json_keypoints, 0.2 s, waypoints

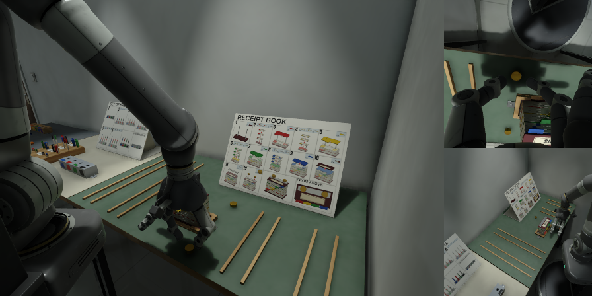R 149 -305 49, 1 1 -100, 40 91 1, 37, tips 0 -34 175, 30 122 159, 0 26 178, -30 124 157. Base. Camera -286 -436 449, 93 7 -35, 7 -100 -3
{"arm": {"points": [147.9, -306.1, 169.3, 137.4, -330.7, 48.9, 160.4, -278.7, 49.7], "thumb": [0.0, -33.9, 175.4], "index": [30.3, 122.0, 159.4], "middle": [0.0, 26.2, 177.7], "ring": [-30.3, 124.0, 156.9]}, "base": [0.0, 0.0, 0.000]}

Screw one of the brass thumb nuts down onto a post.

{"arm": {"points": [147.4, -308.0, 162.2, 137.4, -331.6, 41.9, 159.4, -281.7, 42.6], "thumb": [0.0, -30.4, 174.8], "index": [30.3, 124.3, 157.2], "middle": [0.0, 27.7, 177.7], "ring": [-30.3, 124.6, 157.3]}, "base": [0.0, -0.1, 0.000]}
